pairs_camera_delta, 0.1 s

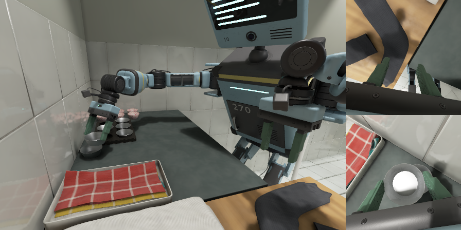R -291 74 613, -26 95 -16, -89 -17 43, 77. L 254 86 394, -3 95 30, -51 -27 82, 55. Base. Camera 357, 3 -95 -30

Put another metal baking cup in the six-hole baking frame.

R: position x=-9 y=-14 z=+44 rotation rx=+0.1 ry=-0.7 rz=-0.3 grip=-3 | L: position x=+0 y=+0 z=+0 | base forward=+0 left=+0 turn_left=+0.0
